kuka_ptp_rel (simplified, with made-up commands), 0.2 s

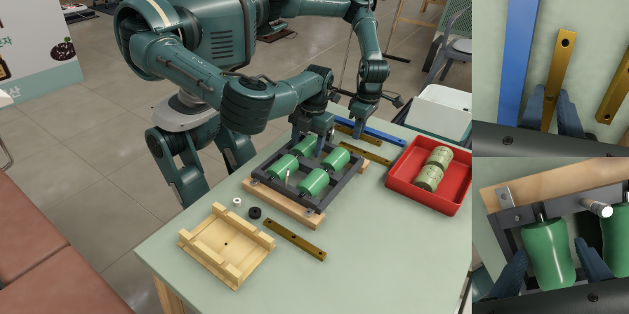R joints 84 7 -102 103 -99 79 7, 338 49 48, 0 0 -100, 100 0 0, 63. L joints 79 59 -102 111 -104 72 56, 402 264 12, 1 0 -100, 2 -100 0, 18. Torso joints 401. Base. Camera 672 -632 600, -52 59 -62, 75 66 -1

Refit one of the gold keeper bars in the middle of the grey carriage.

R: PTP_REL {A1 0.35, A2 -0.06, A3 0.37, A4 0.23, A5 0.40, A6 0.35, A7 0.17}
L: GRIP(13.0)
